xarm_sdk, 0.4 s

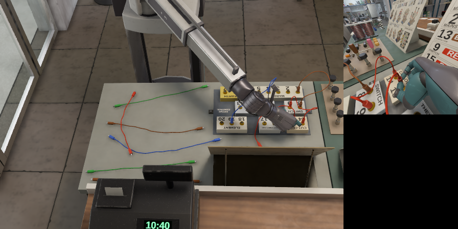R 540 658 55, -56 39 -73, 67 74 -12, 0, tips 18 38 104, 19 60 104, 7 33 70, -8 29 64, -17 31 56. Base. Camera 1724 432 1484, -63 -15 -76, -13 99 -9
arm.set_servo_cartesian([539.7, 658.3, 55.2, -170.4, -42.2, 131.4])
arm.set_gripper_position(0)
arm.move_thumb(17.6, 37.8, 103.6)
arm.move_index(19.0, 59.6, 104.3)
arm.move_middle(6.8, 32.7, 69.9)
arm.move_ring(-8.2, 28.8, 64.0)
arm.move_little(-17.2, 31.1, 56.3)
base.move(0.0, 0.0, 0.0)

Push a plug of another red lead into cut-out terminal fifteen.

arm.set_servo_cartesian([538.1, 656.8, 47.3, -169.2, -43.4, 130.5])
arm.set_gripper_position(5)
arm.move_thumb(19.6, 49.8, 96.6)
arm.move_index(21.0, 48.5, 98.3)
arm.move_middle(6.8, 32.8, 70.1)
arm.move_ring(-8.2, 29.1, 62.8)
arm.move_little(-16.5, 30.6, 57.5)
base.move(0.1, -0.1, 0.0)
